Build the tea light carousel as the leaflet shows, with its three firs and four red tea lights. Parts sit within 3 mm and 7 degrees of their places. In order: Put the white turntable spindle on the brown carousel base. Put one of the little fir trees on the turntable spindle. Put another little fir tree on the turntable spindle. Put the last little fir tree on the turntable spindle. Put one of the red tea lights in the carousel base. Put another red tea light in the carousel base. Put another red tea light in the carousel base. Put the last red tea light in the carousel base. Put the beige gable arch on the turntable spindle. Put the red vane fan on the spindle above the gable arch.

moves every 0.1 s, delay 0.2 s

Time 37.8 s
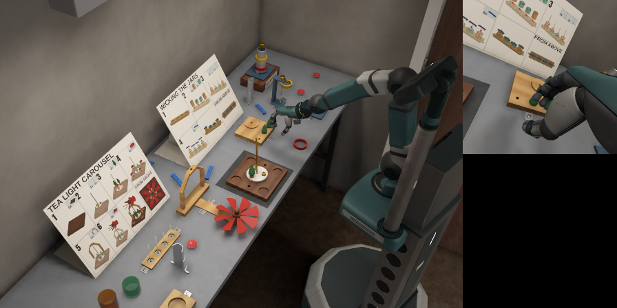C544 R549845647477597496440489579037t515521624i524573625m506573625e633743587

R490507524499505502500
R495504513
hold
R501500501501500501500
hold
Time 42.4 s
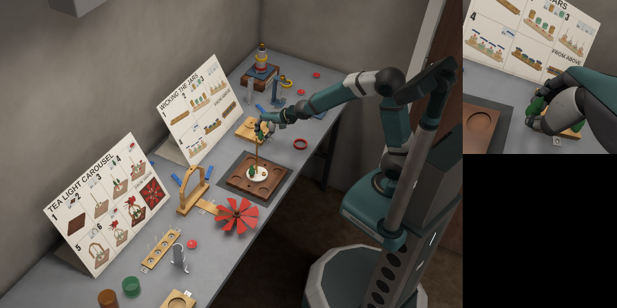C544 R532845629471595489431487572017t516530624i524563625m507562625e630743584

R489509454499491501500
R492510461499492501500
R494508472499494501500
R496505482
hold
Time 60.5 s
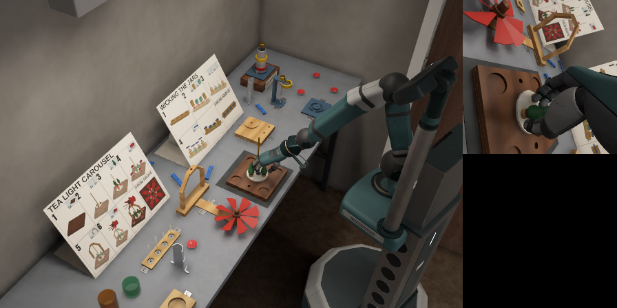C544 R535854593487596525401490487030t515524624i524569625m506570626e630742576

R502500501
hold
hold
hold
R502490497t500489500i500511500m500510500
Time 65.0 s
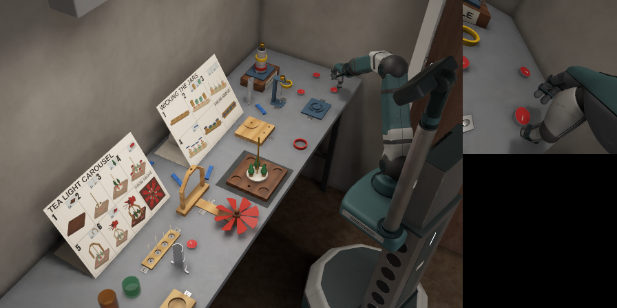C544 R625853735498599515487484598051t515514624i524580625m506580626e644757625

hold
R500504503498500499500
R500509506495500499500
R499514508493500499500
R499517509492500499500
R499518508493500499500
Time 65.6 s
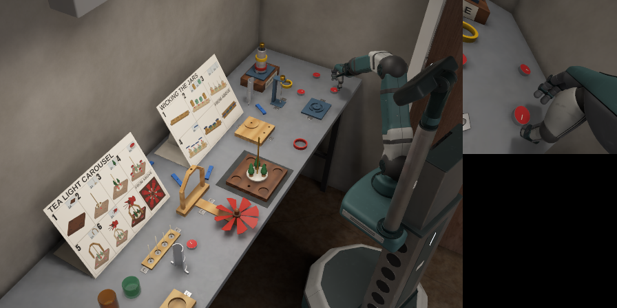C544 R626855736498599512487487598051t515514624i524580625m506580626e644760627

R499518506495500499500
R500515503
R500511501499500500500
R500507500
hold
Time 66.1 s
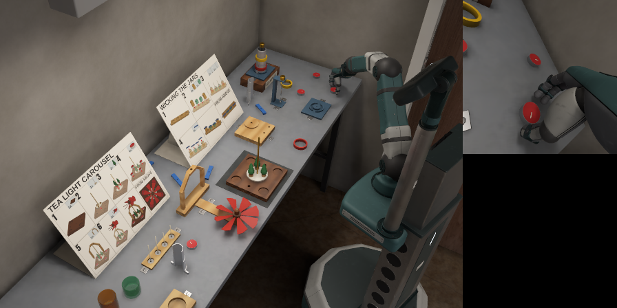C544 R625864739500600502487498599051t515514624i524580625m506580626e643767635

hold
hold
Rt500513500i500488500m500488500
hold
Rt500507500i500492500m500493500
Rt501504499i499499500m500499499
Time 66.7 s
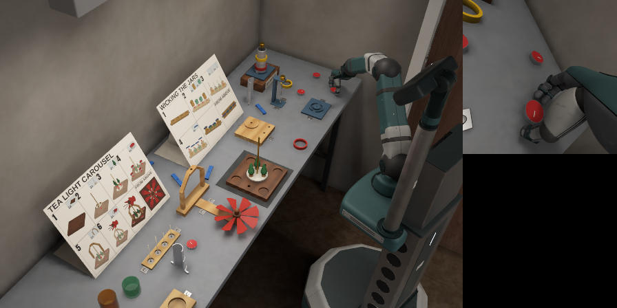C544 R625866739500600501487499599046t515516625i524577625m506577626e642767635

Rt501508498i499499499m500498498
Rt501510498i499497499m500496498
hold
Ri500495499m500495499
Rt500509498
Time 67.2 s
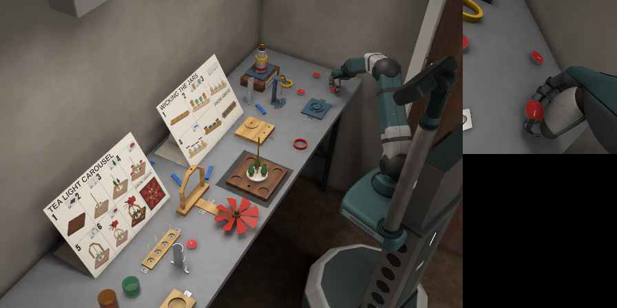C544 R625866739500600501487499599032t515524624i524571625m506571625e642767635

Rm500495499
hold
R500495500
R500488500
R498478494501500500500
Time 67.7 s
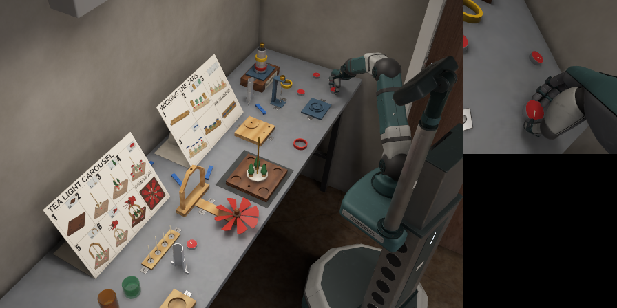C544 R625866739500600501487499599031t515525624i524571625m506571625e642767635

R493471485503498500500
R486468474505497501500
R480470464507496501500
R477474456508495502500
R475478453509494502500
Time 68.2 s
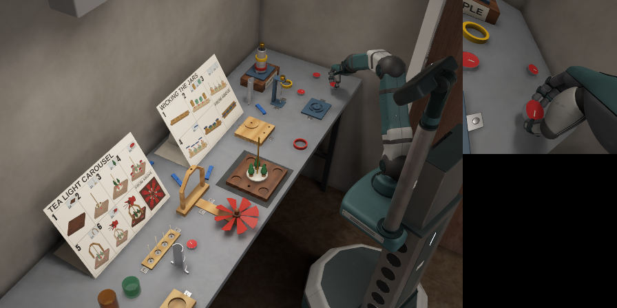C544 R621853732499600507484493599031t515525624i524571625m506571625e642759627

R474482452508493502500
R473486451506492501500
R473489450504492501500
R473491449503492501500
R473493449501492501500
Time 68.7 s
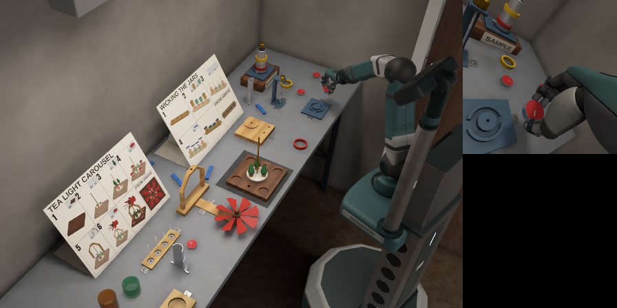C544 R607842705494597522472477593031t515525624i524571625m506571625e642744600

R474494449500491501500
R474495449499490500500
R473496448498489500500
R473496448498489500500
R473497447497488499500
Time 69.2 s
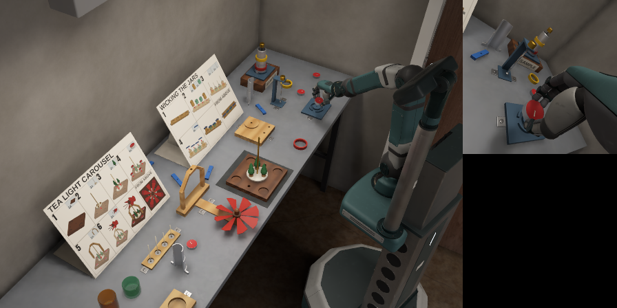C544 R595839679490597522457476587031t515525624i524571625m506571625e646740582

R473498447497488499500
R473498448497487499500
R473499448497486498500
R473499447496485498500
R473499446496485498500
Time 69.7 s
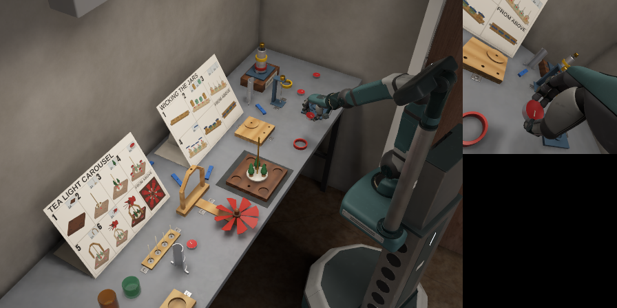C544 R583837655488598517440479577031t515525624i524571625m506571625e652740570

R473500446496484498500
R472501446497484498500
R472501446497483497500
R472502446497483497500
R471503446497483497500
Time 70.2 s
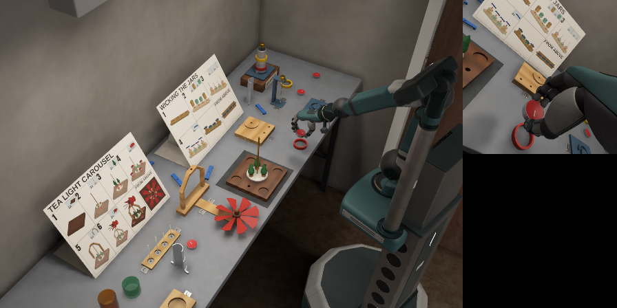C544 R570838626489599509418486556031t515525624i524571625m506571625e661741566

R470505446497483497500
R469506446497483497500
R468509447497484497500
R467511448498484497500
R467515449498485497500
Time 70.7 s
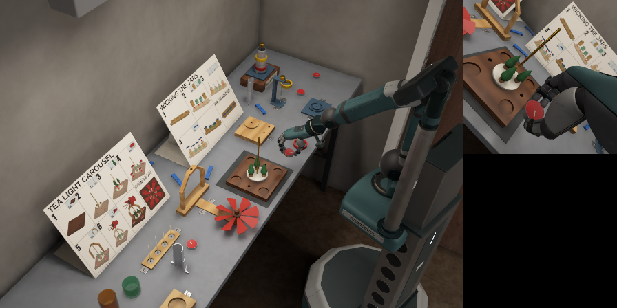C544 R556841600494600503405493530031t515525624i524571625m506571625e656740571

R466519452499486497500
R466524458499489498500
R467529466499491499500
R472528475499494500500
R480522485499497500500
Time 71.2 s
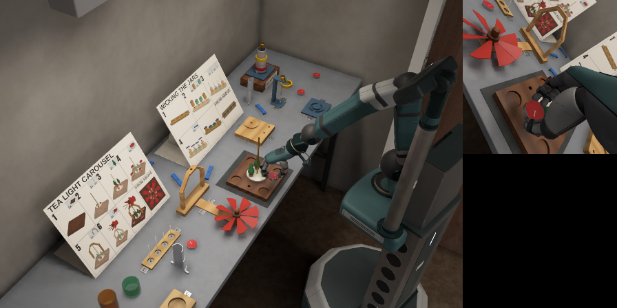C544 R539851579498600501400498508031t515525624i524571625m506571625e635741574

R489514493
R495506497
hold
hold
hold
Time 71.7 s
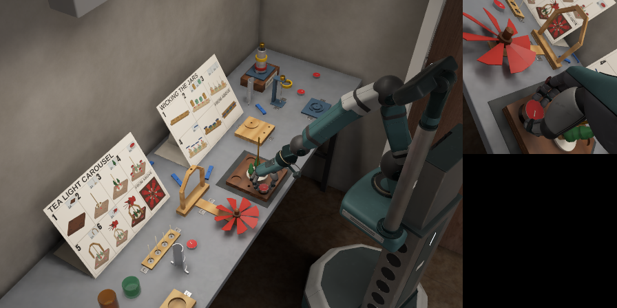C544 R533858576499600500400499506031t515525624i524571625m506571625e625743574

R500504500
R500507501
R500507501
R501505501
R501503500
hold
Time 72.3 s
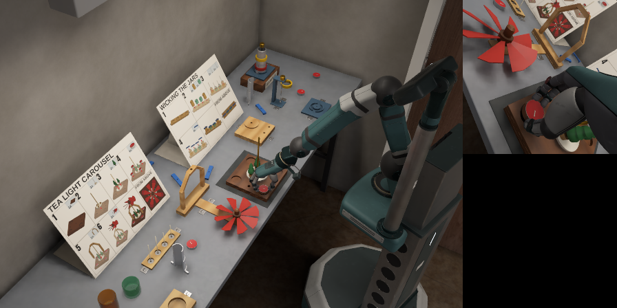C544 R533860576498600500400498506031t515525624i524571625m506571625e624744574

hold
hold
hold
Rt500507499m500496499
Rt500503500i500498500m500498500
